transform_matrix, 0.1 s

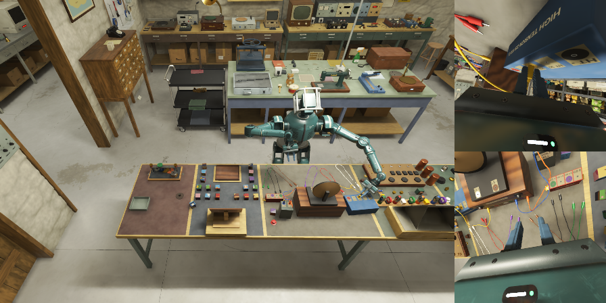R 410 -145 1126, 41 18 -90, -1 -98 -20, 31. L 590 407 896, 37 -66 -65, 86 51 -3, 12. Base. Camera 1689 -625 2500, -71 -1 -71, 0 100 -2
right matrix: 0.914 -0.006 0.405 0.410 -0.085 -0.980 0.179 -0.145 0.396 -0.198 -0.897 1.126; gripper: 0.031
left matrix: -0.347 0.862 0.368 0.590 0.554 0.505 -0.661 0.407 -0.757 -0.025 -0.653 0.896; gripper: 0.012
base: 0.000 0.000 0.000

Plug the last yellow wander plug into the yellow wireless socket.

right matrix: 0.914 -0.005 0.405 0.409 -0.085 -0.980 0.179 -0.145 0.396 -0.198 -0.897 1.126
left matrix: -0.347 0.862 0.368 0.589 0.554 0.505 -0.661 0.407 -0.757 -0.025 -0.653 0.898; gripper: 0.022
